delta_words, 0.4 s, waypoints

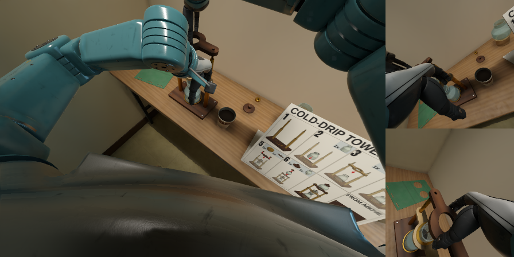R -4 258 468, -3 100 2, 9 -1 100, 86, tips 15 -4 125, 21 98 127, 4 96 126. L 21 317 289, 0 100 0, -48 0 -88, 79, tips 15 0 125, 21 -93 125, 4 -93 125. Base. Camera 1350, 0 90 44, 100 0 0

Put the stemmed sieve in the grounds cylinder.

R down 10 tipaway 0 close 15t500519502i499494501m501491500 L left 1 up 1 open 1t500500500i500500500m500500500 B500500500
